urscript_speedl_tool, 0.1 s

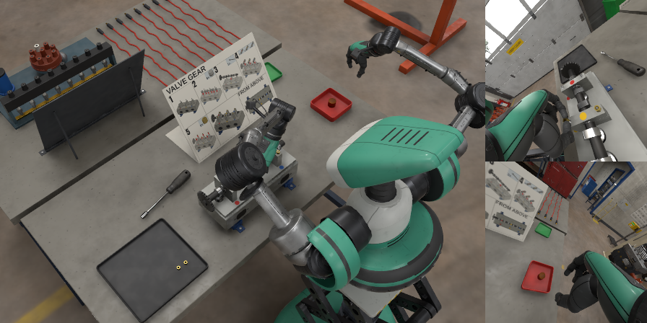R 363 1154 1270, 0 100 0, -43 0 90, 23, tips 15 21 125, 15 73 125, 6 44 74, -10 40 66, -21 39 59. L 20 1242 911, 0 100 0, 62 0 79, 0, tips 18 -35 106, 19 -56 108, 7 -45 63, -10 -43 56, -22 -42 51. Base. Camera 1404, -1 80 61, 100 2 0

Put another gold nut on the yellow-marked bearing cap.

speedl(in_tool([0.000, 0.000, 0.000, 0.00, 0.00, 0.00]), a=5) # right
rq_move(195) # right
set_thumb([0.000, 0.000, 0.000]) # right
set_index([0.000, 0.000, 0.000]) # right
set_middle([0.000, 0.000, 0.000]) # right
set_ring([0.000, 0.000, 0.000]) # right
set_little([0.000, 0.000, 0.000]) # right
speedl(in_tool([0.001, -0.005, 0.015, -0.06, 0.06, 0.26]), a=5) # left
rq_move(254) # left
set_thumb([-0.009, -0.011, 0.000]) # left
set_index([0.000, 0.000, 0.000]) # left
set_middle([0.000, 0.000, 0.000]) # left
set_ring([0.000, 0.000, 0.000]) # left
set_little([0.000, 0.000, 0.000]) # left
set_base([0.000, 0.000, 0.00])
